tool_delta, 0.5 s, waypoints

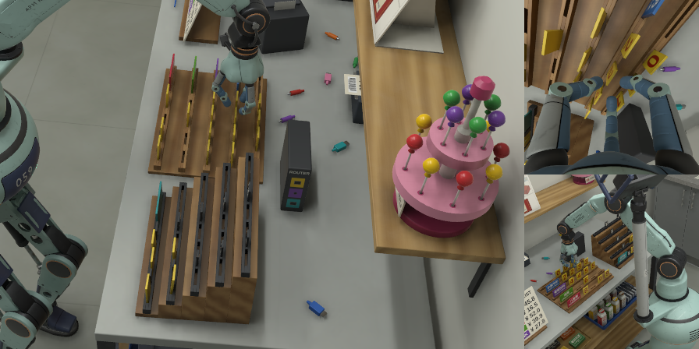R 77 1208 1337, 0 100 0, 100 0 -3, 30, tips 0 -23 146, 20 11 147, -20 12 147. Base. Camera 2132, 8 73 68, 99 -11 0

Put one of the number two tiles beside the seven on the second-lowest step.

R502501514499501500500t500500500i500500500m500500500
